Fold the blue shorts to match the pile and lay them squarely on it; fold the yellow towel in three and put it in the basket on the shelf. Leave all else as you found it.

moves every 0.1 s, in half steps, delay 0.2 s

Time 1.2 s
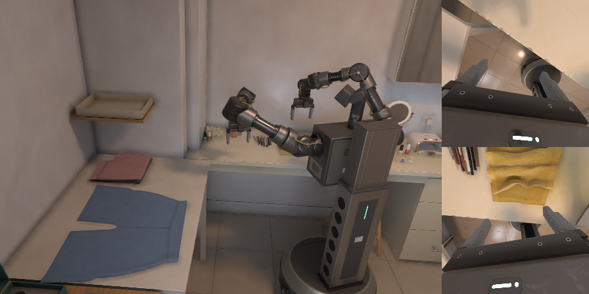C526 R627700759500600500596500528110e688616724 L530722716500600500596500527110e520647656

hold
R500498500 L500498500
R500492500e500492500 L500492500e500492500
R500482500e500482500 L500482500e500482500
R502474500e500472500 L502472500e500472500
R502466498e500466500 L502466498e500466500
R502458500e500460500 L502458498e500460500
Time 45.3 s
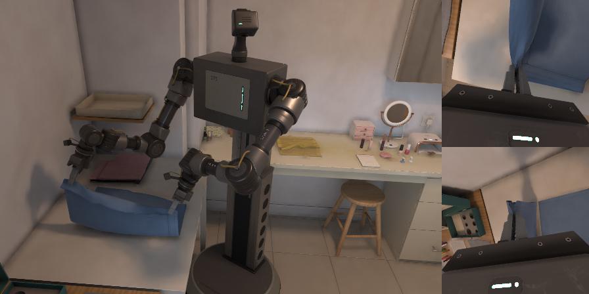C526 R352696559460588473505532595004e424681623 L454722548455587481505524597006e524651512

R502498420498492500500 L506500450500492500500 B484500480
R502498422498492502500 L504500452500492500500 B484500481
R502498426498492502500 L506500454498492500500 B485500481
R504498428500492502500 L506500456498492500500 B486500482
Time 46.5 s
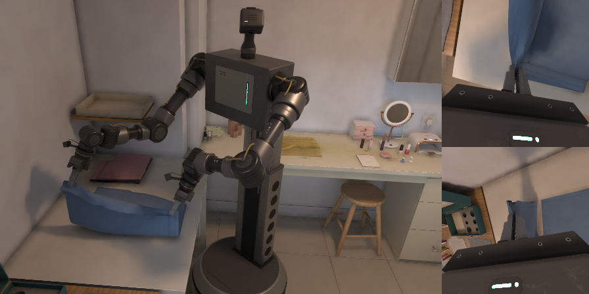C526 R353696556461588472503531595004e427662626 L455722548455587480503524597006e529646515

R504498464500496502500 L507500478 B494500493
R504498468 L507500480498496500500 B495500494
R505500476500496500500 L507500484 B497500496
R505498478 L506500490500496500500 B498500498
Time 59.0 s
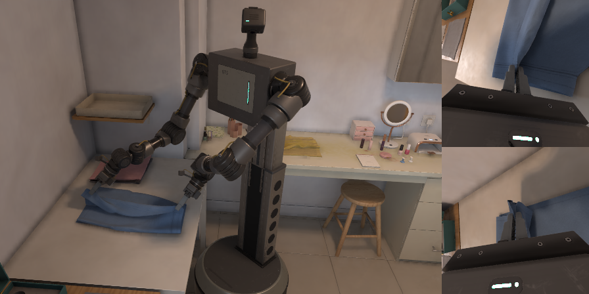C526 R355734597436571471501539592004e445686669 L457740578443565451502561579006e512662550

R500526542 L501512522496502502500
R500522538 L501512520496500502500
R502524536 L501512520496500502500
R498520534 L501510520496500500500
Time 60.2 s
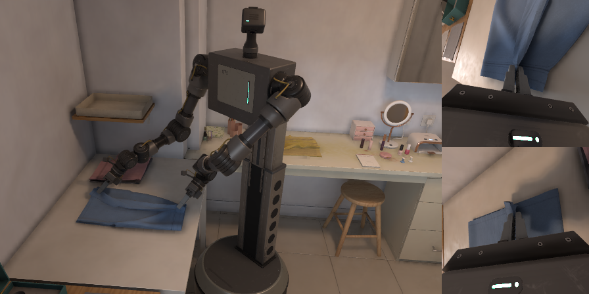C526 R356747617436571470500539592004e449689681 L457747589441560446501567574006e510666565

hold
L502500500
R498500502500502500540 L502500500500500500531
R498498502500502500540 L502498502
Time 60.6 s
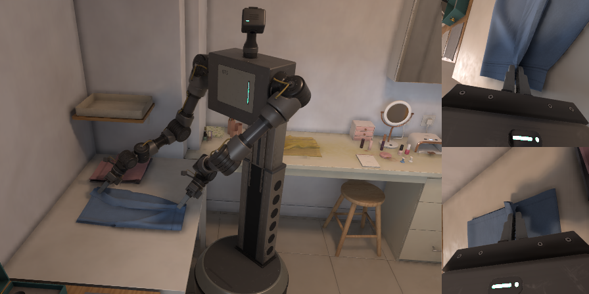C526 R356747617436571470501539592004e449689681 L457747589441560446501567574006e510666565

R500498502500500502540 L502498504
R502496504500500502540 L502496506
R504498506500500500528 L502498506
R502496506 L500498508
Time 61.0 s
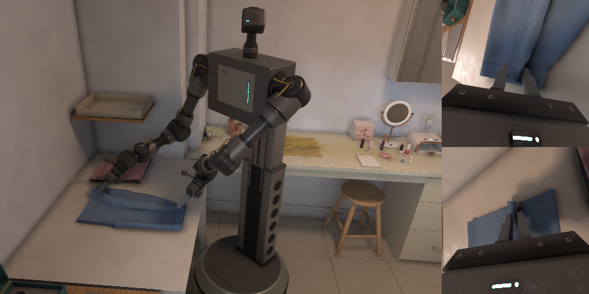C526 R356747617435570471501539592026e449689682 L457746590441560446500567574036e510667565

R502496506 L500496508
R502494508 L500494508
R502494508 L500494506
R500494506 L500496506
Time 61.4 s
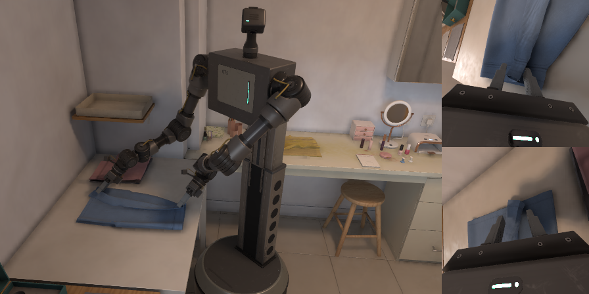C526 R356746619435571471501539592047e450689683 L457746591441560446501567574037e510667566

R500496504 L500496506
hold
hold
hold
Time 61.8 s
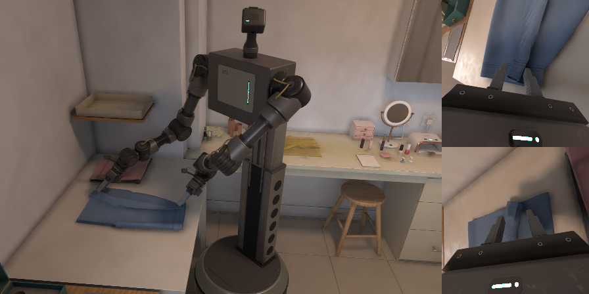C526 R356745620435570471501539592047e450689684 L457745592441560446501567574037e510667566

R508486496500500500540 L506486498500502498508
R516474495500500500540e507502514 L512472499502504498500
R524466493500500500540 L518464499504504496500
R524464493500500500540 L520462499504504496500
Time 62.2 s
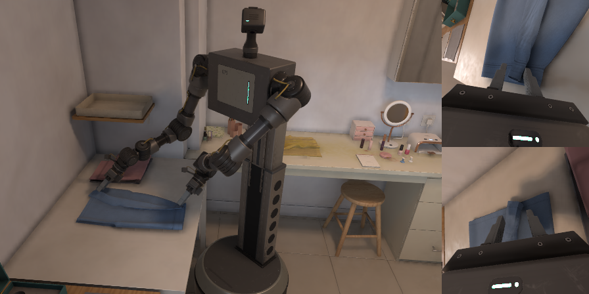C526 R357743619435570471501539592056e451689685 L458742592441561448502566575045e512668563

R526462491500500500539 L522462499504506496500
R526466491 L522464499506506496500
R529472489 L524470497506506496500
R531476490502498500500 L528478495508508494500
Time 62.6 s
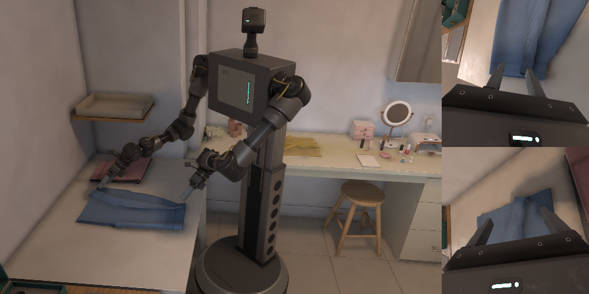C526 R363735618436571471501539592110e454690688 L463735592441565452507563577045e517670555

R535480488504498500500 L532484494508510492500
R535484488506496500500 L534486494510512491500e544514466
R537486486506496500500 L537486490513512489500
R537486488506496500500 L539488486513514489500
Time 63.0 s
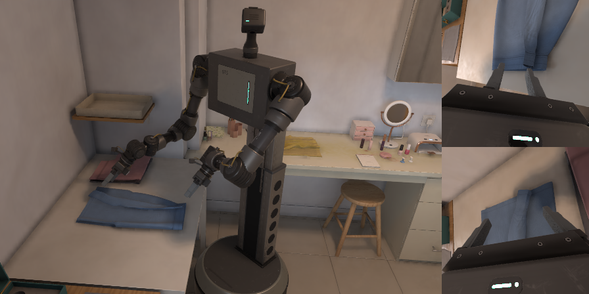C526 R369731615436571471500537593110e456691689 L469731591441571461516558580045e525672548

R539486486506496498500 L541488482513514489500
R539488484508496498500 L541488478515514489500
R539490484508496498500 L543488474515514489500
R541488482508494500500e484494507 L546488470515516489500
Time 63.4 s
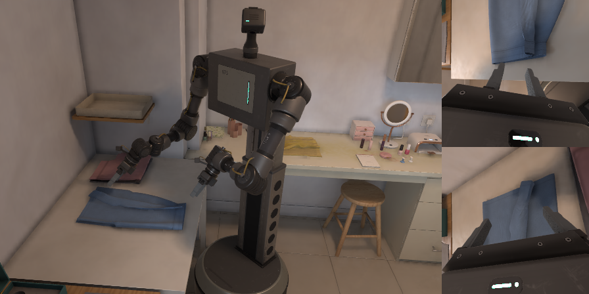C526 R377728613437573473497533594110e457691690 L477728588444579473528548583045e538675539

R541488482508494500500e478492505 L548490468515514489500
R541490482508496500500e474490501 L550492464513514489500e578500466
R541490482506496498500e472490495 L550492462513514489500e568492463
R541492482508496498500e468490492 L550490460513514489500e558478453
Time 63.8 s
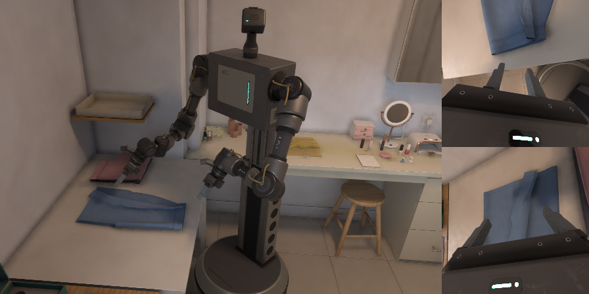C526 R386726609438574475494527596110e453689691 L487726582449585487540537584045e554675531

R541492482508494498500e463488488 L552494457515514489500e561466445
R539494482508496500500 L550494454515514489500
R539496482506496500500 L552496453513514489500
R539496482506496498500 L550496452513514489500
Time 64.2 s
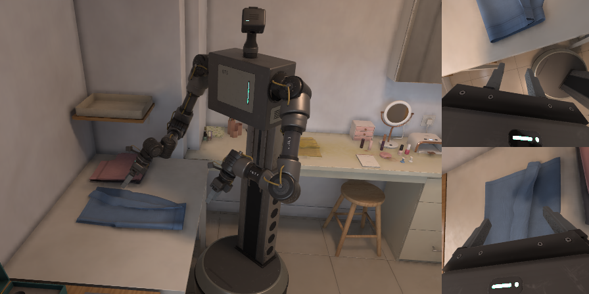C526 R394725605439576476491523597110e445687688 L497725573455589501551525582045e567669520

R539496482506496498500 L550496454512512491500
R537496482506496498500e432462457 L550496452512512491500
R533498482506496498500e426452456 L548498454510512491500
R531498484506496498500e430448454 L546498452510510491500
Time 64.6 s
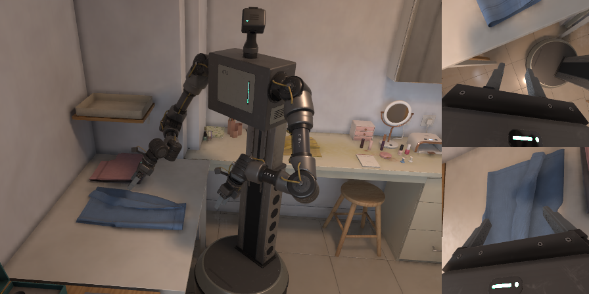C526 R402724601440577478488519597110e434681681 L508724563462592512560514579045e581661512

R529498485506496498500e442450457 L544498456510510493500
R531498488506496498500e456460462 L542498458510510493500
R498500500500500500500 L498500502500500500500
hold
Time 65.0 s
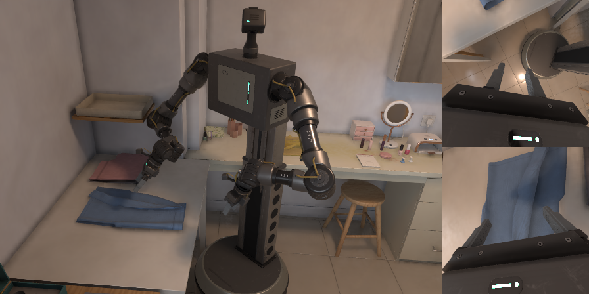C526 R406723599441578479486516598110e424674675 L517723555469593522566505575045e591652508

hold
hold
hold
hold
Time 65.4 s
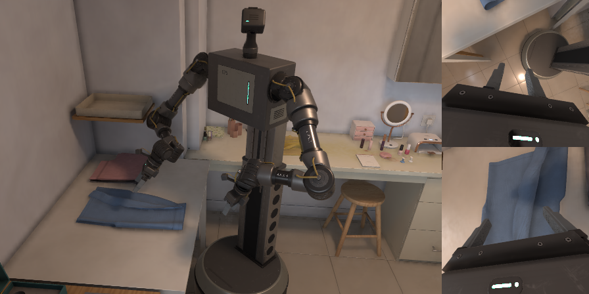C526 R407724599441578479486516598110e425675675 L515723556467593519565507576045e589654508

R500500500
Re505504488
Re509506482
hold
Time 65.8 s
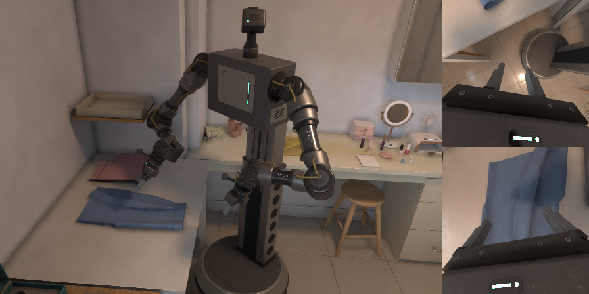C526 R407724599441578479486516598110e425675675 L515723556467593519565507576045e589654508

hold
hold
hold
R496500492
R497500480
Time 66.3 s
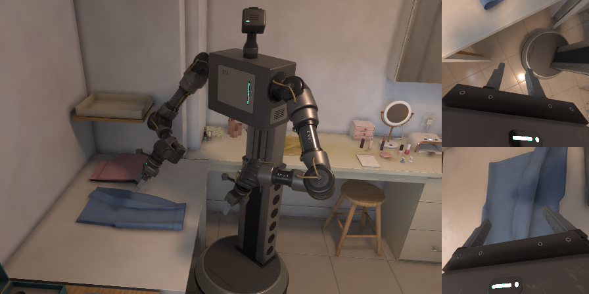C526 R407724599441578479486516598110e426675673 L515723556467593519565507576045e589654508

R497500470
R494498464e521512487
R492500458e521512485
R490500455
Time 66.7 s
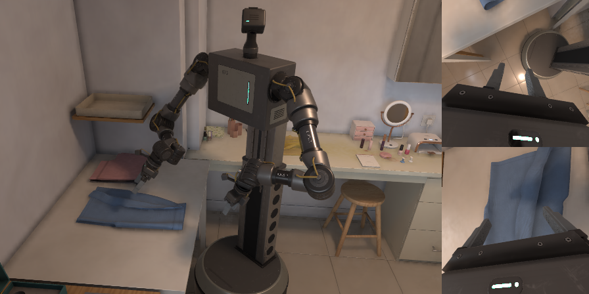C526 R406724595441578479486516598110e430679671 L515723557467593519565507576045e589654508

R492500454
R494498454
R494498454
R494498460
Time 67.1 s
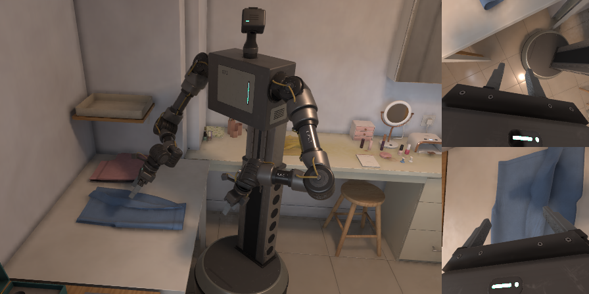C526 R404724586441578479486515598110e436681665 L515723557467593519565507576045e589654508

R496500468
R495500476
hold
R500498496
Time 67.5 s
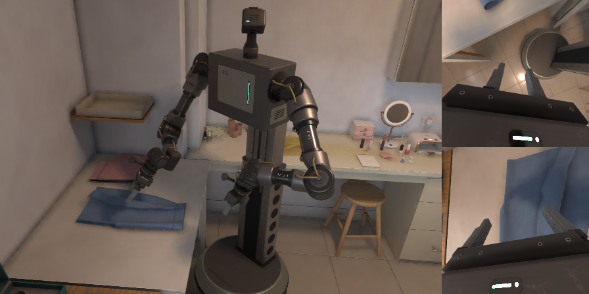C526 R403724578441578479486515598110e440683659 L515723556467593519565507576045e589654508

hold
hold
hold
hold
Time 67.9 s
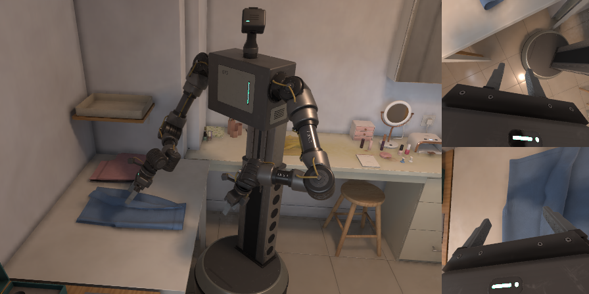C526 R403724577441578479486516598110e440683659 L515723557467593519565507576045e589654508

R500500500
B500500508
B500500523
R500500498 L502500500 B500500541
R502498496 L504500498 B500500555
R504498496 B500500565
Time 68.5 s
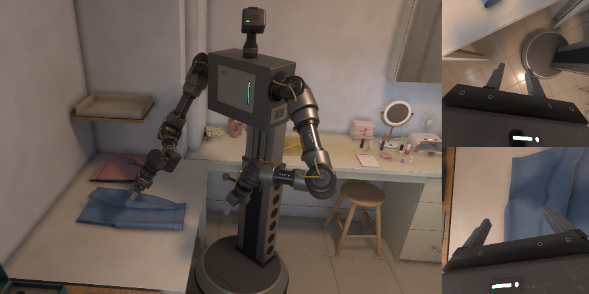C526 R406724572442578476482516597110e440683653 L518723556467593518562507578045e597654511

R504498496 B500500570
L502500500500498500500 B500500570
B500500566
B500500557
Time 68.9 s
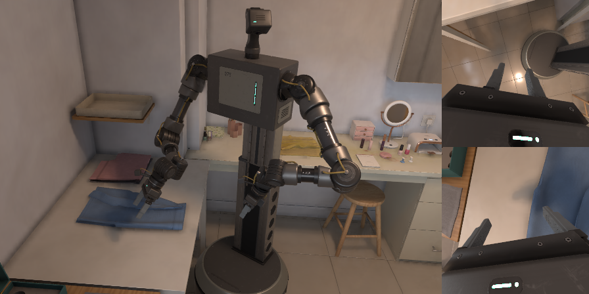C526 R423724546448578466463516592110e440683632 L536723552464593511545507589045e623654525

R498500502 B500500546
B500500530
R496500504 L496500500 B500500514
L494498502500502500500 B505500501
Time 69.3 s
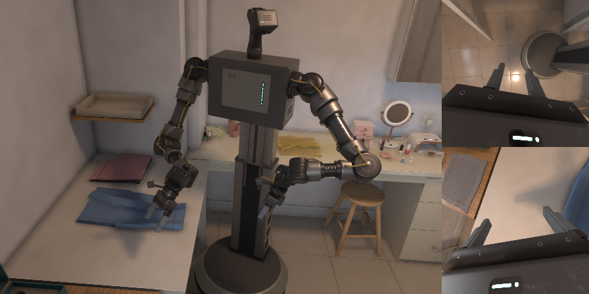C526 R440724529454578458449515585110e443683618 L551723553462593505530507595045e639654538

B515500494
L496500498 B527500491
B537500488
R496506492 B547499484
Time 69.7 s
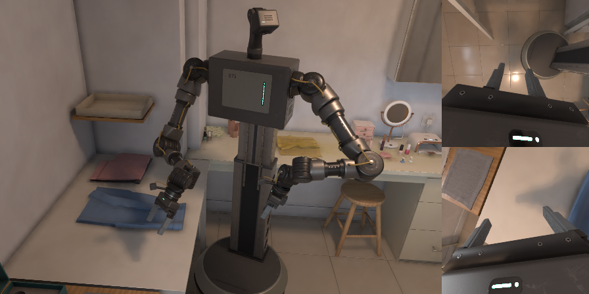C526 R439723526454578457449516585110e440683613 L550723550462592505530508595045e635654532

B556499481
B562499481
B565499481
B567499479
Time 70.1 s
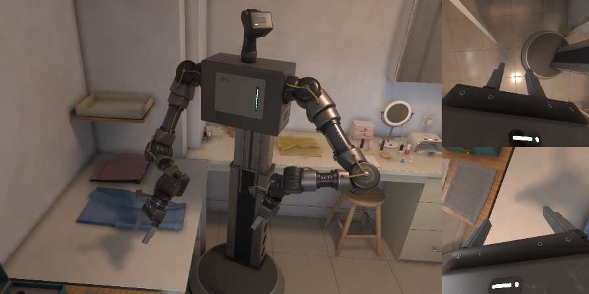C526 R425724511452578460453516587110e430683598 L537723530462592507535507593045e620654506

B568499478
B566499479
B561499480
R500498504 B556499482
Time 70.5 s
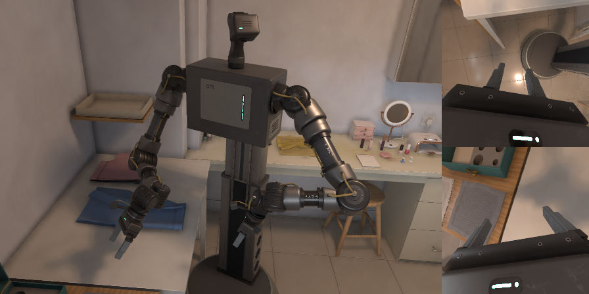C526 R405724492450578463458516590110e416683579 L518723504463592509540507591045e600654476

R502496504 B548499485
B538499489
B527499492
B516500496
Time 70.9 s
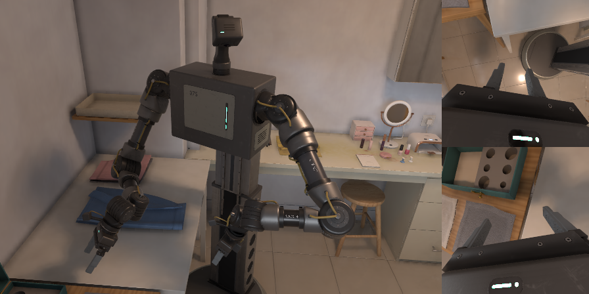C526 R388724478448578466463515592110e404683566 L501724485464593511545507589045e584654454

B505500498
B500500493
B499500484
B500500474
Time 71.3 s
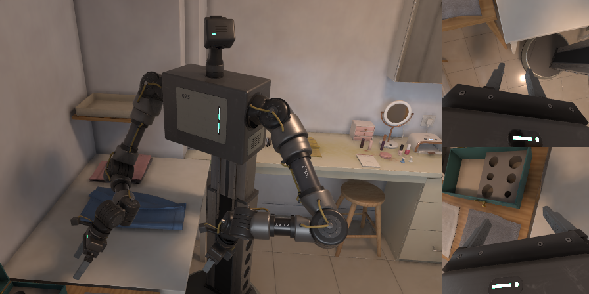C526 R384724475448578467464515592110e402683564 L497723480464593512546507588045e580654450

R496504500 B500500464
B500500455
R498500502 B500500447
R500498504 B500500441
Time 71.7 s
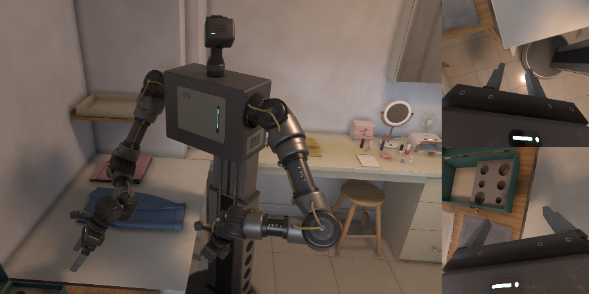C526 R376724486445578471472515595110e402683574 L490723481465592515554507584045e568654443

L500500502 B500500434
B500500429
R498500500 B500500424
R498500502500502500500 B500500421
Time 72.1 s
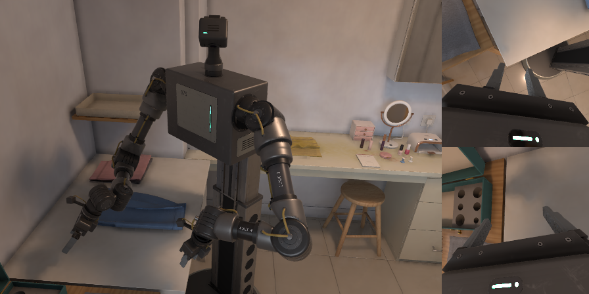C526 R363724511440578481490516598110e404683594 L474723485468592521568507573045e542654433

L500498502 B500500419
L500498502 B500500418
B500500416
B500500417
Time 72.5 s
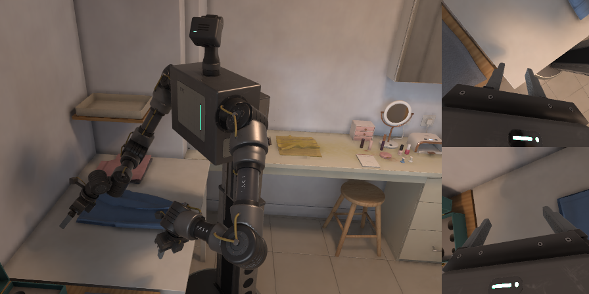C526 R352724546438578496514516598110e412682617 L454723495474592528583507555045e508654428

B500500421
B500500424
B500500429
B500500435
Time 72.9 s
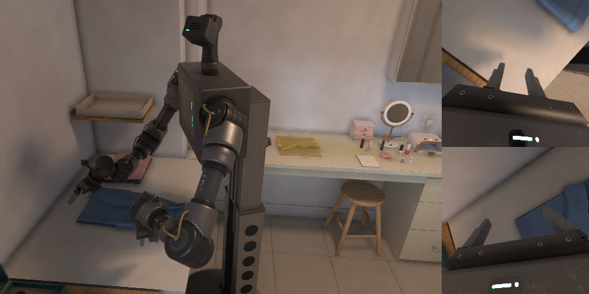C526 R350724583439578511537516592110e425683638 L437723510481593533594507534045e473654432

B500500440
R500500498 B500500448
B500500456
L502500498 B500500464
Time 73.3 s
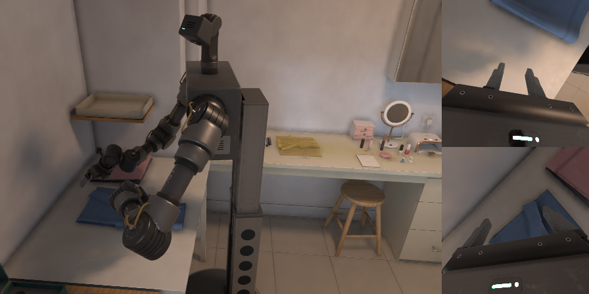C526 R355724612442578523554516583110e438683651 L426723523488593536599507515045e449654440

R500498498 B500500473
B500500483
R500498496500498500500 L500500498
R500500496
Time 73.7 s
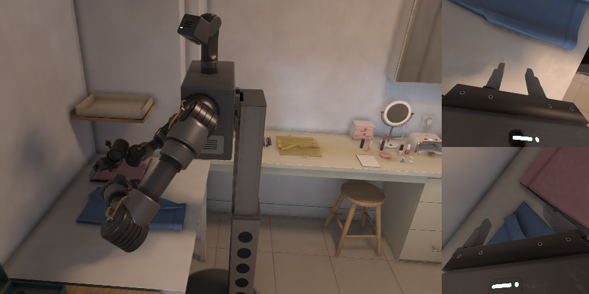C526 R360724627444578528562516577110e445682656 L422723531492593537600507505045e438654445

hold
hold
hold
hold
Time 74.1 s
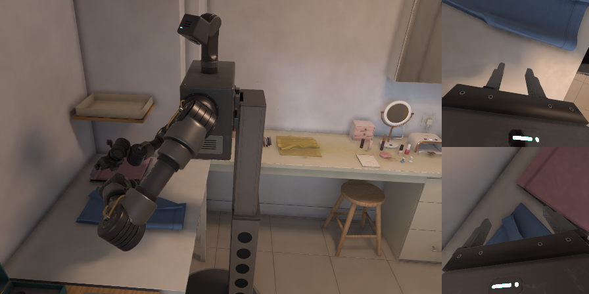C526 R360724627444578528561516577110e445683656 L422723531492592537600507505045e438654445

B497500500
B488500500
B473500500
B459500500
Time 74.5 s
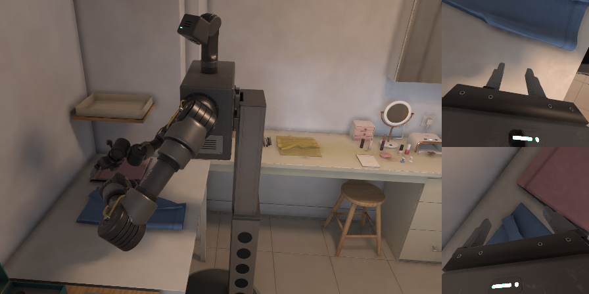C526 R361724627445578528561516577110e447683656 L422724531492593537600507505045e440654444

B448500500
B441500500
B439500500
B443500500
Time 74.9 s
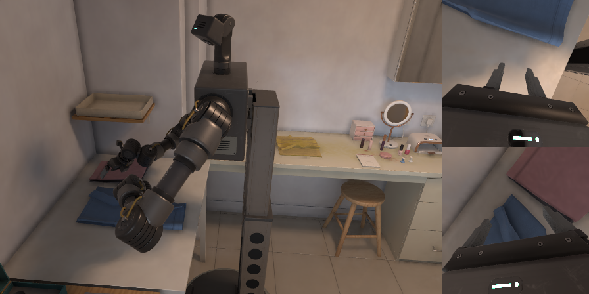C526 R379724626444578528561516577110e468683655 L441723531492593537600507505045e461654444

B448500500
B458500500
B471500500
B486500500
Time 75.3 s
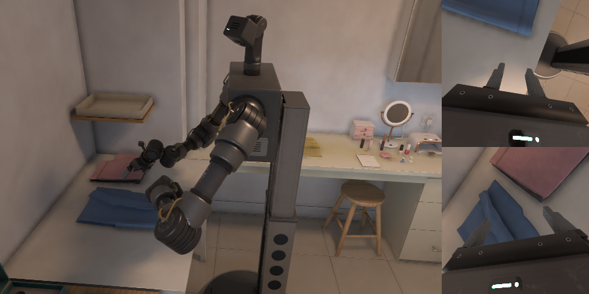C526 R403724625444578528561516578110e490683654 L465723530491592537600507505045e483654443

hold
hold
hold
hold
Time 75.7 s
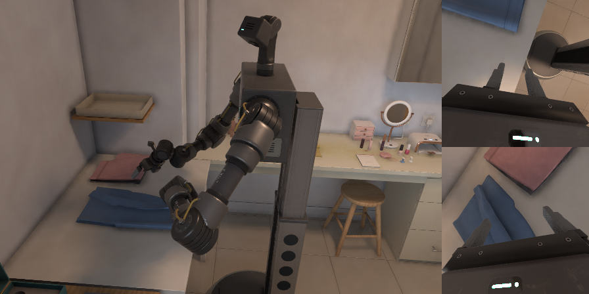C526 R409724625444578528561516578110e493683654 L470723530491592537600507505045e486654443

hold
hold
hold
hold
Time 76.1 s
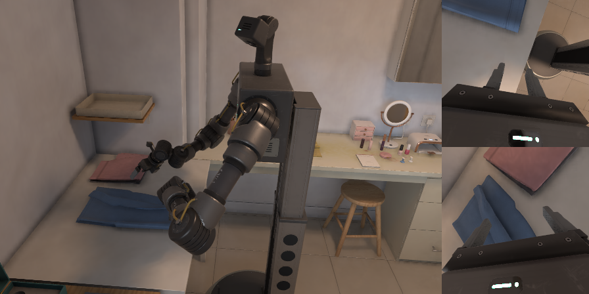C526 R409724625444578528561516578110e493683654 L470723530492592537600507505045e486654443

hold
hold
R500496494502494498500 L500496500500500500497
R497494490504486496500 L498494502
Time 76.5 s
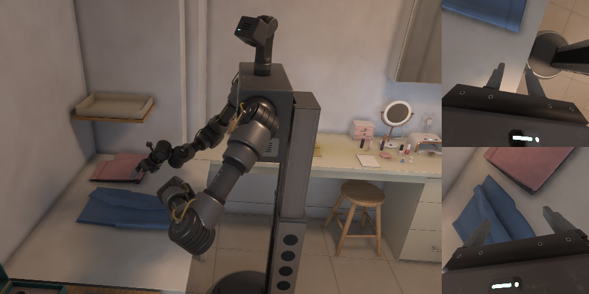C526 R408724625444578528561516578110e493683654 L470723530492593537600507505045e486654443

R495494486504482494500 L496492502
R495496486504480494500 L496492502
R497494484504478494500 L496490504
R497492482504476492500 L498490504500502498500
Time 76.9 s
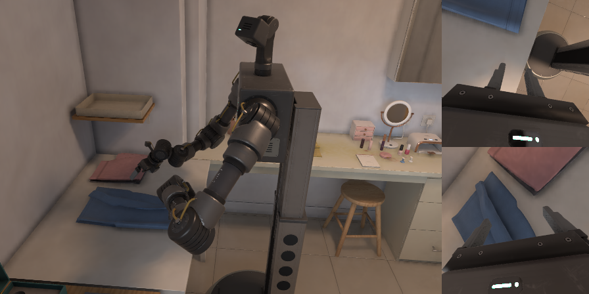C526 R407723622444579525554512583110e494683653 L469722530492593537600507505042e485654443

R495490480506474492500 L496488504
R493492478506472492500 L494488504
R493492478506470492500 L494488504
R493490476506470490500 L494488504498500500500
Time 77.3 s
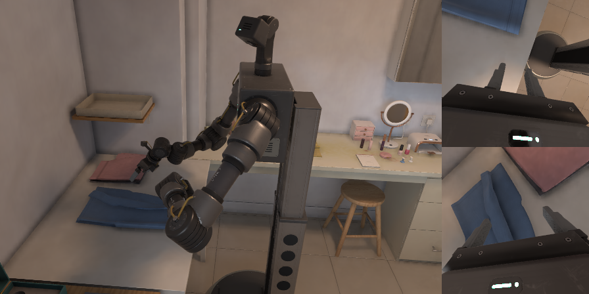C526 R407722619445581519539506592110e497685651 L468720530493593537600506504042e483653444

R493488476508468490500 L496486504
R493490474508466490500 L494486504498502498500
R493490476508466490500 L494486504
R491488474508466490500 L492486504
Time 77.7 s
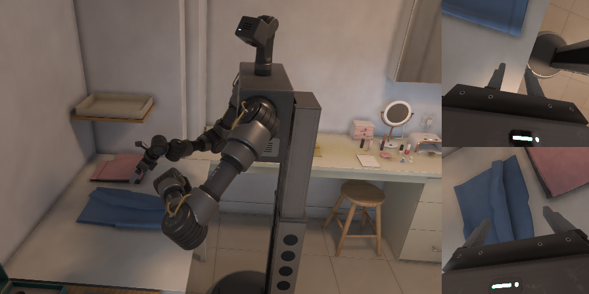C526 R405720614447584511518499598110e498687646 L467717531493593536600506504042e480651445

R491488472509464488500 L494484504
R491488472509464488500 L494484504500502498500
R491486470509462488500 L494484506
R491486470509462488500 L492484506e478480505
